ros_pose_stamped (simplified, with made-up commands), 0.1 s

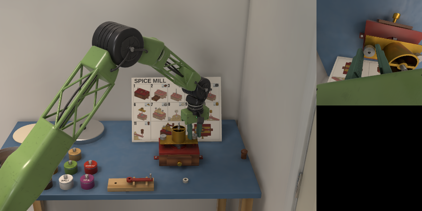R 943 -130 104, 0 0 -100, -89 45 0, 32. Base. Camera -285 -900 1002, 70 55 -46, 61 -79 -1
pose: {position: {x: 0.9434, y: -0.1301, z: 0.1037}, orientation: {x: -0.526, y: 0.851, z: -0.001, w: 0.000}}
gripper: {position: 0.0320}
base: {forward: 0.0000, left: 0.0000, turn_left: 0.000}

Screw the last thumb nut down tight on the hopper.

pose: {position: {x: 0.9432, y: -0.1300, z: 0.1037}, orientation: {x: -0.669, y: 0.743, z: -0.001, w: 0.000}}
base: {forward: -0.0001, left: -0.0001, turn_left: 0.000}
